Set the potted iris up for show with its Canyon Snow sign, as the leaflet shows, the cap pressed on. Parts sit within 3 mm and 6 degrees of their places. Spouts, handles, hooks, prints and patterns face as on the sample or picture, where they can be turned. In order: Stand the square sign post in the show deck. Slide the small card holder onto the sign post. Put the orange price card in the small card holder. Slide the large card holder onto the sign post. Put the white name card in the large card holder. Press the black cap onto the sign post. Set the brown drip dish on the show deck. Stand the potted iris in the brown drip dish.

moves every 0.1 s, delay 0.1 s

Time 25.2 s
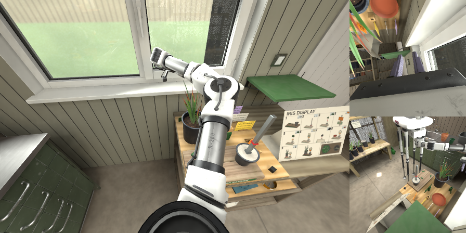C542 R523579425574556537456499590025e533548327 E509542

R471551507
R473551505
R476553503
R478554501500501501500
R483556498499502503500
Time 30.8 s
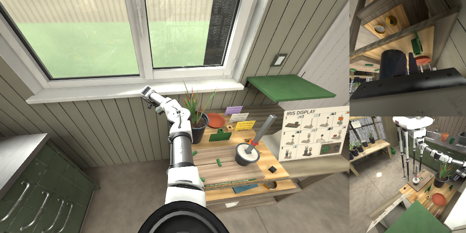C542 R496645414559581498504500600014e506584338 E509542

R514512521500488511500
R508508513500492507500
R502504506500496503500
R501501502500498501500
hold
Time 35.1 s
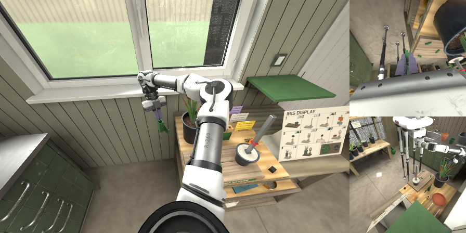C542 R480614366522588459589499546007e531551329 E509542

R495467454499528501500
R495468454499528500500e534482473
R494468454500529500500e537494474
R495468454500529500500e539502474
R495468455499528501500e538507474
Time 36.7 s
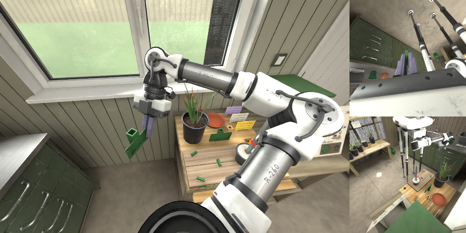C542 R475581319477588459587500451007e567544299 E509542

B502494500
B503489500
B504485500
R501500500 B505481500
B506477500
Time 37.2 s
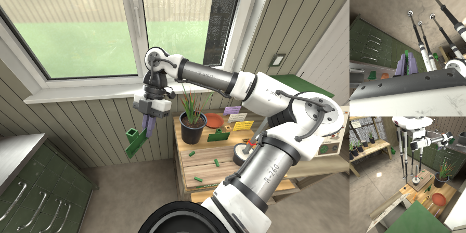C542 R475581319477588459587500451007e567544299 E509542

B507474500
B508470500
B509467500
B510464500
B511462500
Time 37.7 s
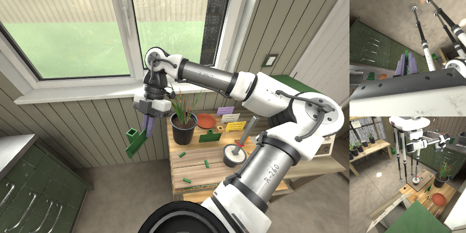C542 R475581319477588459587500451007e567545299 E509542

B511459500
B512458500
B512456500
B512455501
B512455501
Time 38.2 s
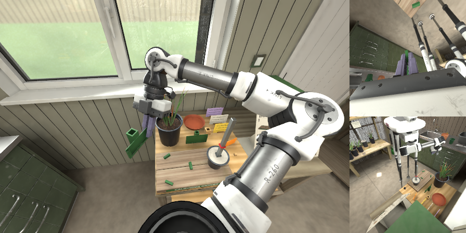C542 R475581319477588459587500451007e567545299 E509542

B513455500
B513455500
B512456500
B511458500
B511459500
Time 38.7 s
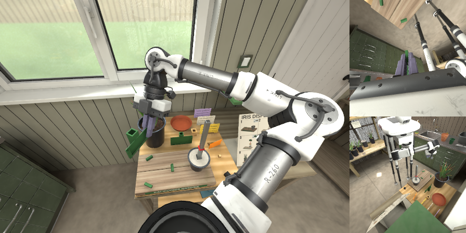C542 R475581319477588459587500451007e567544299 E509542

B511461500
B510463500
B509466500
B509469500
B508472500
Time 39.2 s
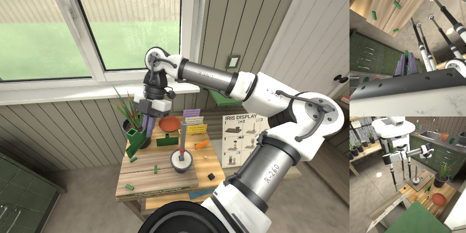C542 R475581319477588459587500451007e567544299 E509542

B507476500
B505480500
B504484500
B503488500
B502492500
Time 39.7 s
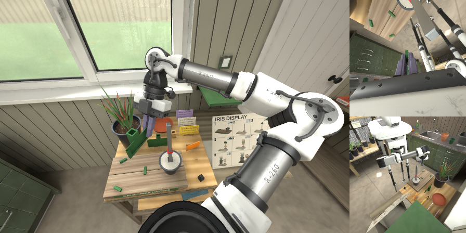C542 R475581319477588459587500451007e567545299 E509542

hold
hold
hold
hold
hold
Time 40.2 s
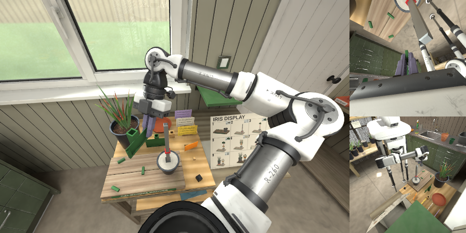C542 R475581319477588459587500451007e567545299 E509542

R502497500500503500500
R505492499500506500500
R511486497500512500500e514499481
R517481495500519500500e520507476
R524478497500526500500e525504463
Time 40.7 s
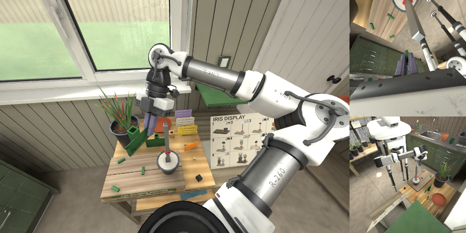C542 R477578318473588462582500443007e570544295 E509542

R529477501500531500500e525496450
R533482508499534500500
R534489514500534500500
R531497516500530500500e516509464
R525503513500525500500e513515476
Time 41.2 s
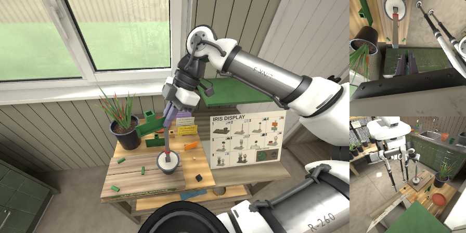C542 R493568321456588482539500408007e581542271 E509542

R515507508500517500500e509511483
R507508504500510500500
R502505501500504500500
hold
hold
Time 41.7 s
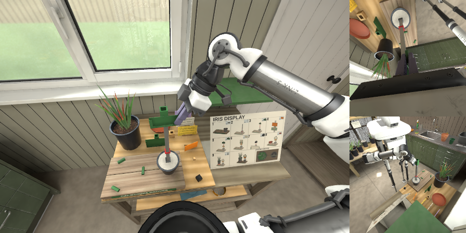C542 R500571324453588495511500401007e585547262 E509542

R500500500
R500501501
R501503502501501500500
R502504502501501501500
R502505501
R501505500
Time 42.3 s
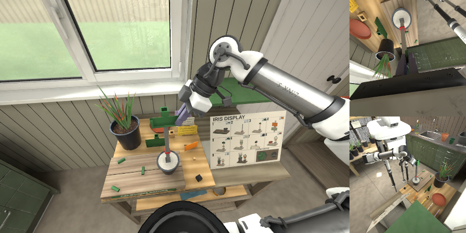C542 R501572325452588496510501401007e585548261 E509542

R500505500
R500505500
R500505500
hold
hold
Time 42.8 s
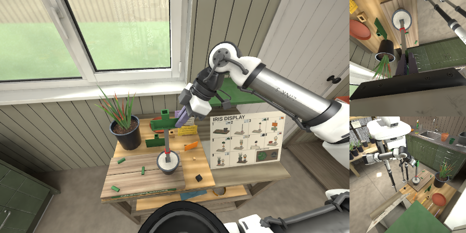C542 R501575325452588496511501401007e585549261 E509542

hold
R500502500
R500507500
R500516500
R500526501
R500533500
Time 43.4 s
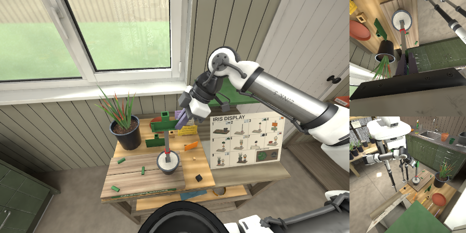C542 R501578325452588496511501401007e586551261 E509542

R500537500
R500538500
R500539501
R500538500
R500537500
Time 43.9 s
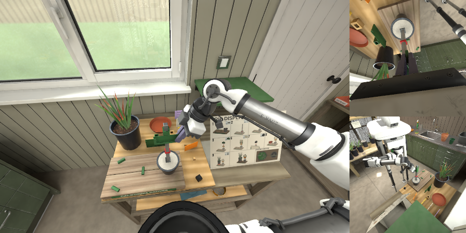C542 R501598325452588496511501401007e588558260 E509542

R500533500
R501525501
R501517500
R500511500
R500507500500500500518
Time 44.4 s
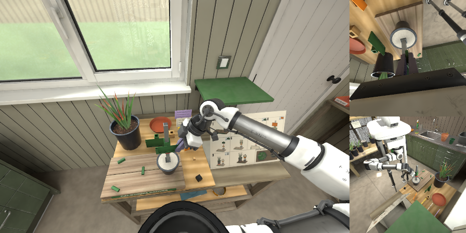C542 R501613325452588496511501401007e589564260 E509542

hold
hold
hold
hold
hold
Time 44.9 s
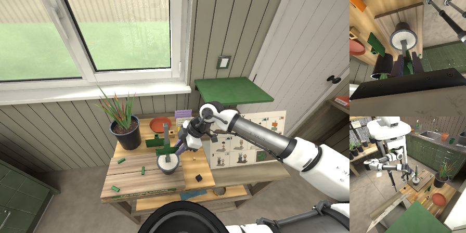C542 R501615325452588496511501401025e590565260 E509542

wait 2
R500495500
R500489500
R500479500
R501473503500499498500
R507477514501497493500
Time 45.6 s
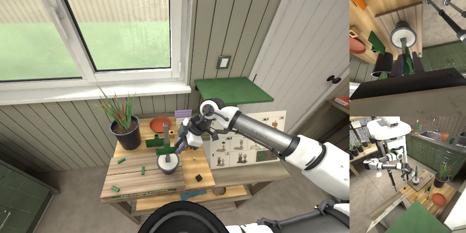C542 R501610325452588496511501401025e589562259 E509542

R513487526502494488500
R517506535502493485500
R517524537503492484500e486489537
R515539533504492484500e488497534
R512547527504493485500e489501531
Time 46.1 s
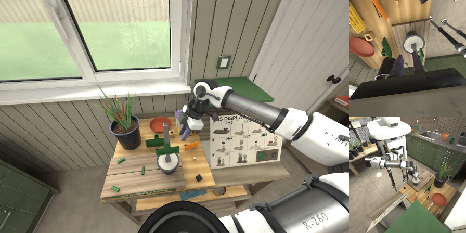C542 R507608339472596495521501402025e584552273 E509542

R510550524505494485500e489504529
R510551523505494486500
R511550524505494487500
R512548523505494487500
R509543519505494489500
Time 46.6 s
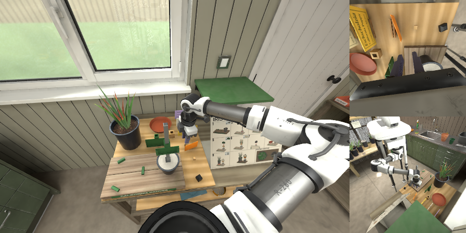C542 R513633352498600500533501406025e578555289 E509542

R507537514504496492500
R504526509503497495500
R503516504502498497500
R501507501
hold
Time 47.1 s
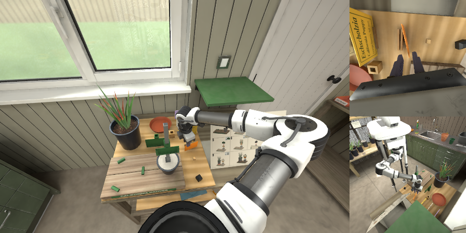C542 R517650359511599506540501408025e574559298 E509542

hold
hold
R500503500
R500506500500501499500
R500511499
R500513499
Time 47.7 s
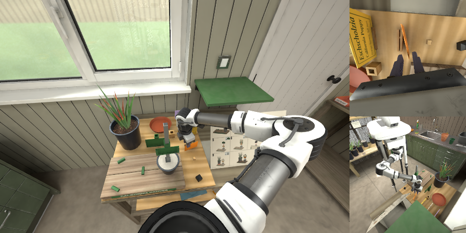C542 R517652358512599506540501408025e574560299 E509542

R500512499
R500508500
hold
R500501500
R500500500499500500475
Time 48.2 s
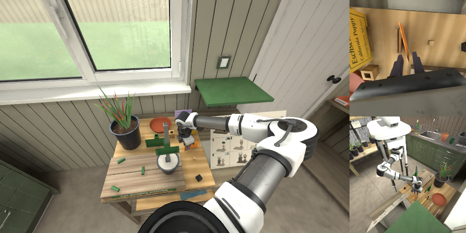C542 R517656358512599506539501408025e573563300 E509542

hold
hold
R500500500
hold
hold
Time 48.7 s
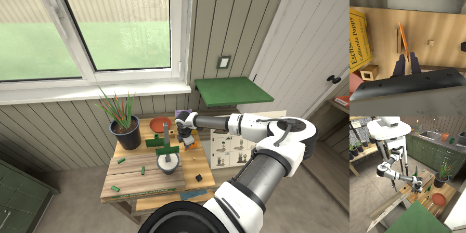C542 R517656358512599505539500408008e573563300 E509542

hold
hold
R500495500
R500488500500499500500
R501479498501491500500
R501472495501481500500
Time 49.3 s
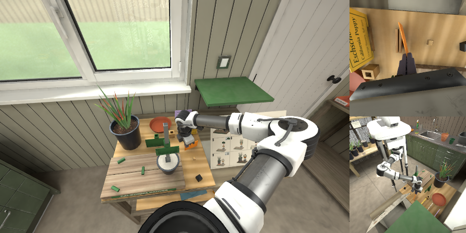C542 R517653358512599506541500409001e574560298 E509542

R502467490500471499500
R502464485500463498500
R503464480501459498500
R504464476501459499500e521499459
R505464474501459499500e524508455
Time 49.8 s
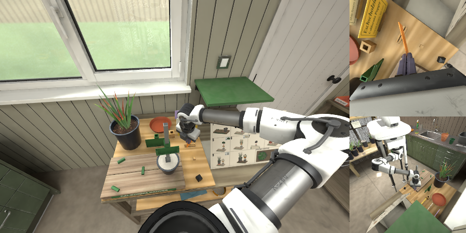C542 R518637352509599513582500442001e577550287 E509542

R506464474502459500500
R506463474502458500500
R507462474501458500500
R508461474501459500500
R508461474501459501500
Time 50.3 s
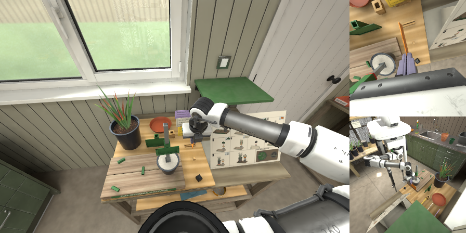C542 R521617338497598520599500514001e586552262 E509542

R507462474501458501500
R504464474501458502500e505514473
R499466474501458502500
R494469475501459502500
R487476477500461502500
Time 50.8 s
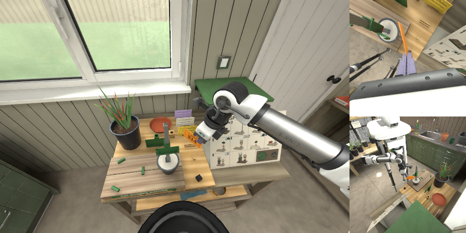C542 R523595323480597515556499583001e589561245 E509542

R480483481500463502500
R468495493499467502500
R459506506499472502500
R458512514499480501500
R465513515500487501500
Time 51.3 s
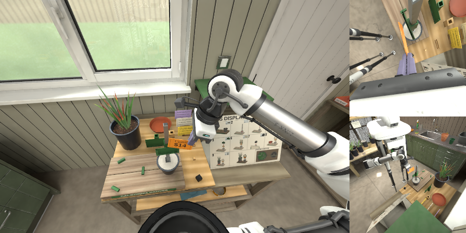C542 R508592319473596501500499600001e589564265 E509542

R476511512500492501500
R485507508500496501500
hold
R498501501
R500500500
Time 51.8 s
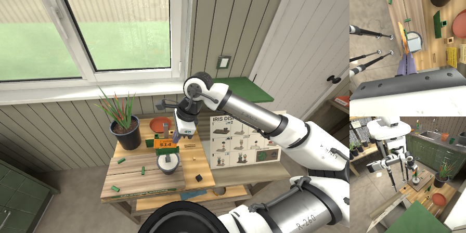C542 R498596323472596498490499599001e586564275 E509542

hold
R500500500500499500500
R501501501500498500500
R501503501501497500500
R501504502501497500500
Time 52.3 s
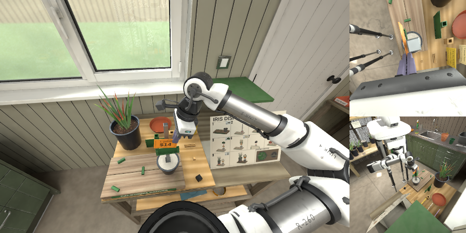C542 R499596324472596498488499599001e586564275 E509542

R501505502500497500500
R501504503
R501503504
R503503503501500499500
R504502502
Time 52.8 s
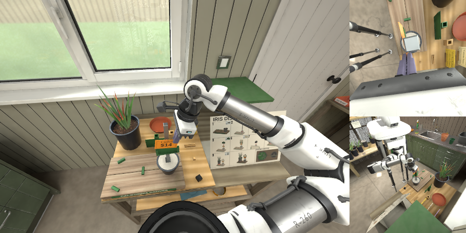C542 R499598325472596497485499599001e586566276 E509542

R505502501500500498500
R504502500500500497500
R501503500501500496500
R498503500501500495500
R497504499501500495500
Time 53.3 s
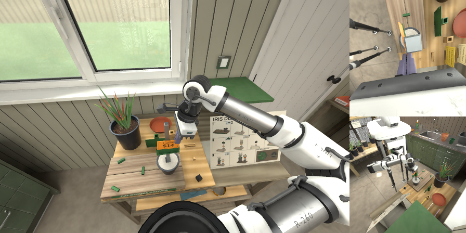C542 R501600326477597498485498599001e586565276 E509542

R497504499501500495500
R498504499501500496500
R499503499500500497500
R499502499500500498500
hold
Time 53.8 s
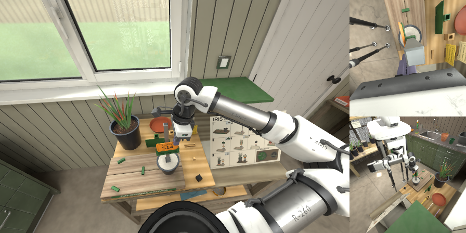C542 R499601325485599499484499599001e584561278 E509542

hold
hold
R500502500500501500500
R499505500500502500500
R499507499500503501500
R500508499500503501500
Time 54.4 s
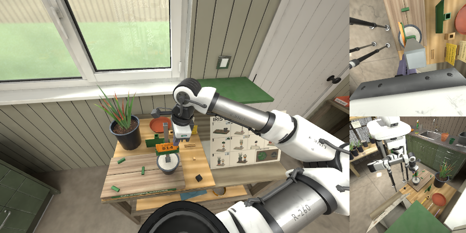C542 R499602325485599499486499599001e584561279 E509542

R500508500
R500507500500500500515
R500504500
hold
R500500500
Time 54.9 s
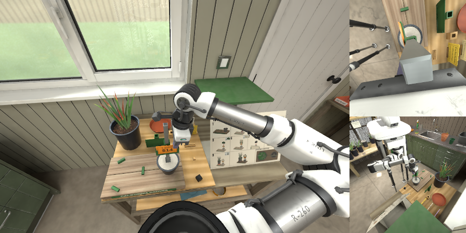C542 R499606325484599500488499599001e585563278 E509542

hold
hold
hold
hold
R500494500
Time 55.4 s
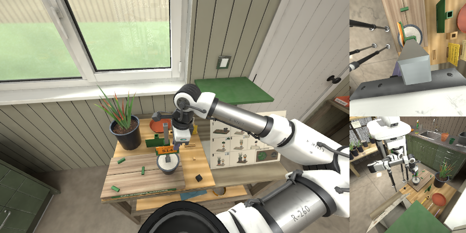C542 R499606325484599500488499599016e585563278 E509542

R500488502
R502481510
R504479520499500500530
R504490533
R500507543500501501500
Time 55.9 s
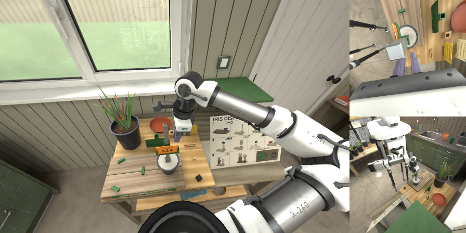C542 R500598331484599499488499599017e583559280 E509542

R492522546500501503500
R484531544500500505500
R476537537500500507500
R469539531499501508500
R465540528499501509500
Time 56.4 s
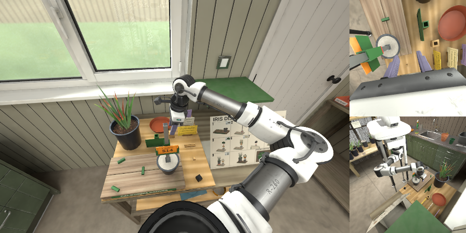C542 R493612352476597498489500599046e577567295 E509542

R465541527500501509500
R467541528500501508500
R469541527500500507500
R473539523500500507500
R479534518500501507500
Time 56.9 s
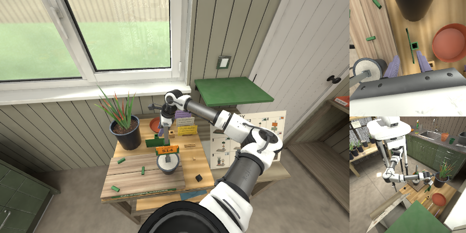C542 R476633367463593496490500599046e568582309 E509542

R487525512500501505500
R493517506500500503500
R497508502
hold
hold
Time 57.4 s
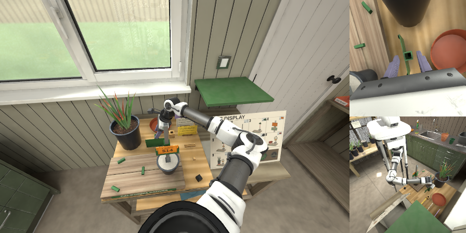C542 R471643371457590496490500600046e564591312 E509542

hold
R500505499
R500511499500499499500
R500519499
R500524500
R500521500
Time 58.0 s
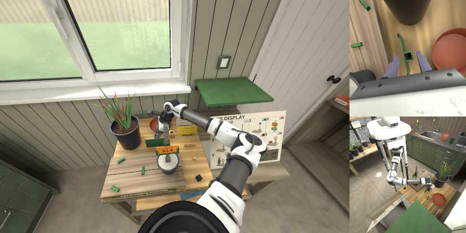C542 R471647371458591496489500599046e563593312 E509542

R500514500
R500507500
hold
hold
R500500500500500500460
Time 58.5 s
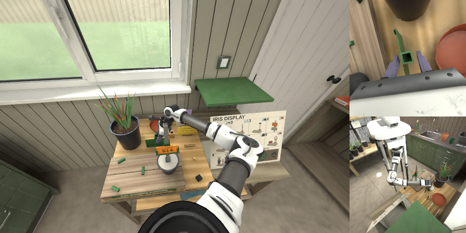C542 R471654371458591496489500599046e563596312 E509542

R500500500500500500460
R500500500500500500460
R500500500500500500460
R500500500500500500471
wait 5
R500494500
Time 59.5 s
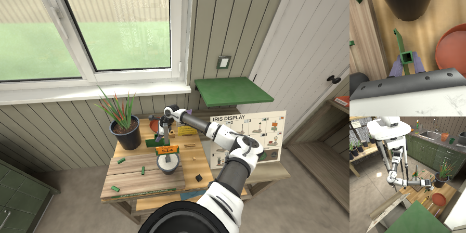C542 R471654371458591496489500599026e563596312 E509542

R500488500
R501479499
R502470497
R503460493
R505453488
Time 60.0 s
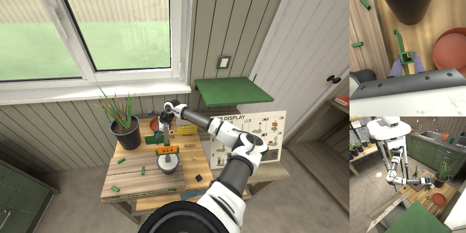C542 R472643370458591496490500599026e564592312 E509542

R508450484
R509450481
R510450480
R510450480
R510450481
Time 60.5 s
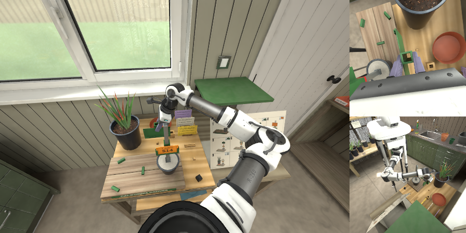C542 R476617361458591496490499599026e570579307 E509542

R509450481
R509450482
R509449482500500501500
R509450481
R510451479
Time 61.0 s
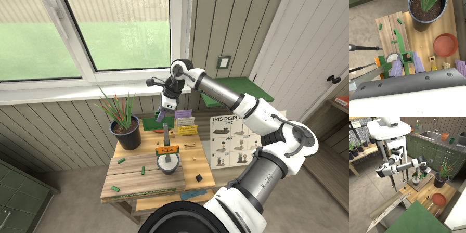C542 R481590351457590497490499599026e574566300 E509542

R511452477
R511453476
R511455474
R511460472
R511473472
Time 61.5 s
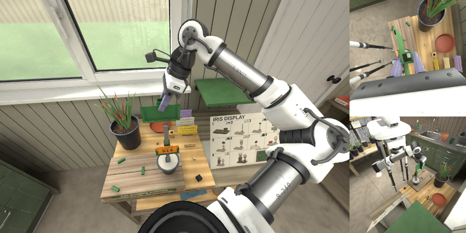C542 R487565338457590497490499599026e576555293 E509542

R510487473
R507499480
R504505488
R501504494
hold
